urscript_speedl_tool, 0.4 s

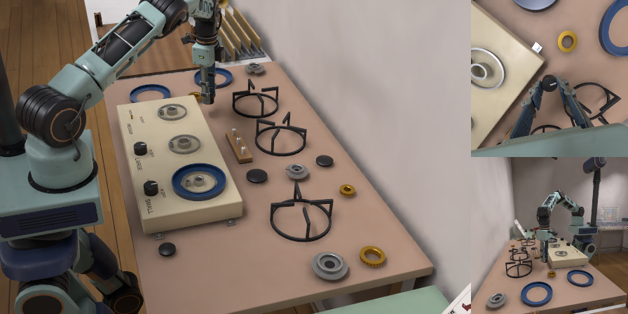R -81 893 1576, 1 100 1, 34 -1 94, 35. Base. Camera 966, 0 59 81, 100 0 0

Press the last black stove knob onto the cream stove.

speedl(in_tool([0.067, -0.070, -0.128, -0.01, 0.00, 0.58]), a=5)
rq_move(254)
set_base([0.000, 0.000, 0.000])
